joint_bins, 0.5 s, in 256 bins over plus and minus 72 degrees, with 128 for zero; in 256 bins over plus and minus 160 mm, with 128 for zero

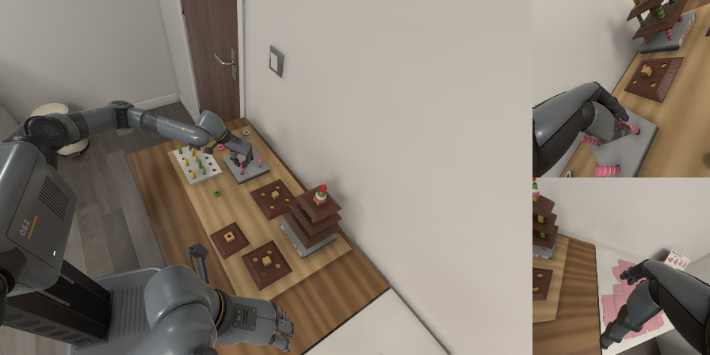R joints 62 96 -42 102 -100 76 -138, 561 -341 1095, 0 -1 -100, 96 -30 0, 96, tips 17 -13 122, 29 106 123, 6 107 125, -18 107 121. L joints 35 60 -36 106 47 -65 33, 641 254 896, 2 5 -100, -98 21 -1, 5, tips 17 -35 124, 24 -56 125, 6 -57 124, -13 -41 60. Torso joints 604. Base. Camera 530 -440 1664, 19 61 -77, 97 -24 5

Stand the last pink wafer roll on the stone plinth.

128 128 128 128 128 128 128 255 128 128 128 128 128 128 128 128 128 128 128 128 127 128 127 127 127 129 128 0 128 128 128 128 128 128 128 128 128 128 128 128 128 128 128 128
